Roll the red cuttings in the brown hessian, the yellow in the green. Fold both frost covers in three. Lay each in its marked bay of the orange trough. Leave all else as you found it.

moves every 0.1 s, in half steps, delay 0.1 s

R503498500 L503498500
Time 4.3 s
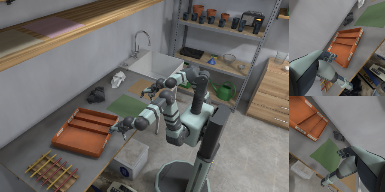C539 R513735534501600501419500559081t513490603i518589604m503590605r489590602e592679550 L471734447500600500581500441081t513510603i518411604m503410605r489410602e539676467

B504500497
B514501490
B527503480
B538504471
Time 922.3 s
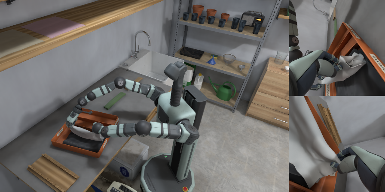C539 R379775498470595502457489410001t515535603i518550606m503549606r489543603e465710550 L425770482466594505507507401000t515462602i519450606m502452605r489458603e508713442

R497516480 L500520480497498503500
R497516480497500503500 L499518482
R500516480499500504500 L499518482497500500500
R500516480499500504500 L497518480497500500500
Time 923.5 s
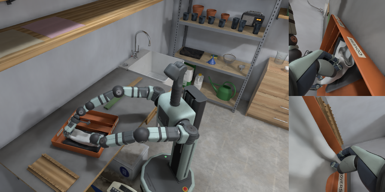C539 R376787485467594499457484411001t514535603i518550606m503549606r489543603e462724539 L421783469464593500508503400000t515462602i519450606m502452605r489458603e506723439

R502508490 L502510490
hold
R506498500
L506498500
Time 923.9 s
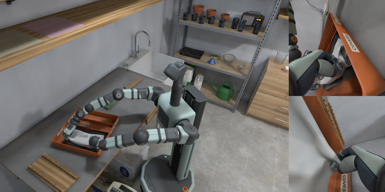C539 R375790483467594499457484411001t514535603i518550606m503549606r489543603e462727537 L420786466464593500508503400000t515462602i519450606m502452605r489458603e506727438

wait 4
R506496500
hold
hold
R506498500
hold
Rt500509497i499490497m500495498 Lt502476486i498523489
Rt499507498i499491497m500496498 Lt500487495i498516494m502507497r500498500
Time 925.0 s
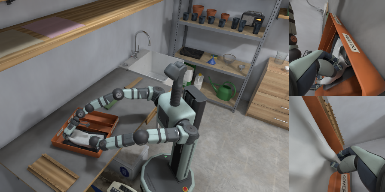C539 R375789483467594499457484411002t514535603i518550606m503549606r489543603e462727537 L421786466464593500508503400000t515462602i518450606m502452605r489458603e506727438

R506498500499500501500t499506498i499492497 Lt498503501i499505498m501500499r500493500
Rt499501499i499495498m500498498r500502499 Lt498509503i500501499m501498500
Rt499495501i499500499m500502499r500507500 Lt497511503i500500499m500498499r500493500
Rt498492502i500503500m500504500r501507500 Lt498510501i500497499m500496499r500495500
R506498500499500501500t498493501i500503500r500507500 Lt499505501i500497500m500497500
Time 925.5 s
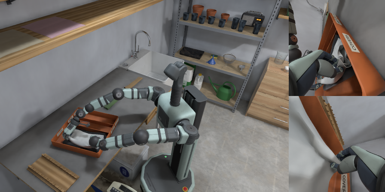C539 R375789483466594499457483411005t514532604i517549605m503549605r489547602e462727537 L421786466464593500508503400008t513471605i517450605m503450605r489451603e506727438

Rt499492500i500506500m500505500r500507500 L504498499t500504500i500496500m500496500r500495500
R504496499t500497500i500502500m500502500r500504500 Lt500501500r500497500
R503496497t500496500i500505500m500505500r500505500 L504498499t500504499i500495500m500496500r500495500
R504498496499498501500t500499500i500502500m500502500r500502500 L504498496t500502499i500498500m500498500r500498500
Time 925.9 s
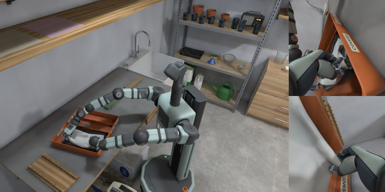C539 R375789483466594498457482412017t512524604i518554605m503554605r489554603e462727537 L420786466464593500508503400017t512475605i517446605m503446605r489446603e506727438

R504498496t500496500i500505500m500505500r500505500 L504498496t500505500i500495500m500495500r500495500
R503496494t500498500i500502500m500502500r500502500 L504496493t500502500i500498500m500498500r500498500
R502494490t500495500i500504500m500505500r500505500 L503496492t500503500i500497500m500497500r500496500
R500488486t500495500i500504500 L503492489m500498500
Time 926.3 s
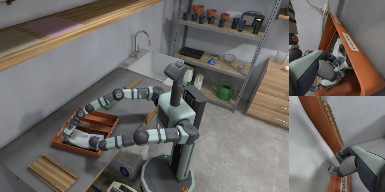C539 R375789482465594497458482411024t512521604i518558605m503558605r489558602e462728536 L420786465464593500508503400024t512479604i517442605m503442605r489442603e506728437

R499482479 L500486486
R502476479 L500478486i500499500
R503468486496500501500 L503474492
R504464493493500501500 L504468496
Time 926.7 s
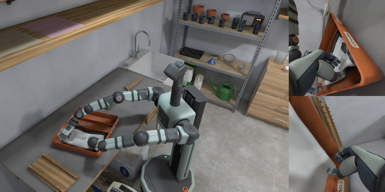C539 R373786478465594497458482411032t512517604i518562605m503561605r489561603e463731532 L419783463464593500508503400027t512480604i517441605m503440605r489440603e506728437

R507464499493500501500 L506466500
R508464500494498503500 L506466500
R506462500 L506466500
R507462502499500501500m500501500r500501500 L507466499t500501500
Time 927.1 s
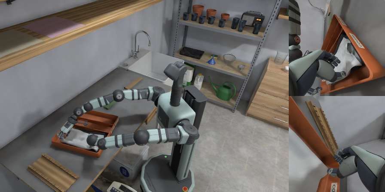C539 R373779476464593492458477412032t512517604i518562605m503561605r489562603e463727534 L419777462464593500508503400028t512480604i517440605m503440605r489440603e507725437

R511466506 L511468500500498500500
R515466510501500499500t500499500i500501500r500501500 L516472502i500499500m500499500
R517466514503502497500 L516472502503498500500
R518470516503502497500t500498500i500502500m500501500r500502500 L518474502504498499500t500502500i500499500m500499500r500499500
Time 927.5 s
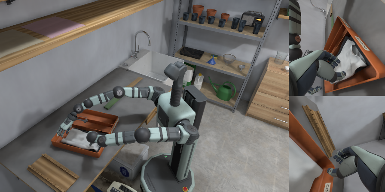C539 R374772477464593492458477412033t512517604i518562605m503562605r489562603e464720536 L421770462464593500509503400028t512481604i517440605m503440605r489440603e508719436

R518474519506502497500i500501500 L518476502504498499500i500499500
R519474520506502497500i500502500m500502500 L520478503503498500500i500499500m500499500r500498500
R521476522506502497500i500501500 L521480505503496500500i500499500
R521478522507502496500t501498500i500502500m501502500r500502500 L521482505504496499500t501502500i500498500m500498500r500498500
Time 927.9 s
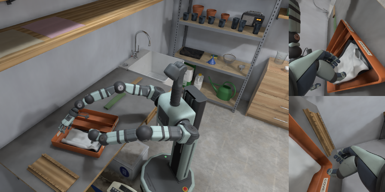C539 R377766481466594496456481412036t512515604i518564605m503563605r489564603e466712540 L424765463465594502510506401031t512483604i518439605m503439605r489439603e510713434

R521480522507502496500i500501500 L521484505504498499500
R518484519507502496500i500501500m500501500 L518486502504498499500
R514488514506502497500t500499500 L516490502
R511492509 L510494502
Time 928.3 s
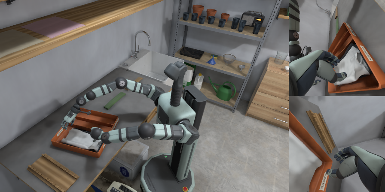C539 R381762486469595501455486412039t513514604i518565605m504565605r489566603e468705543 L427762464466594504512508401034t513484604i518437605m503437605r489437603e513707433

R507496504501500499500
L506498500
hold
hold
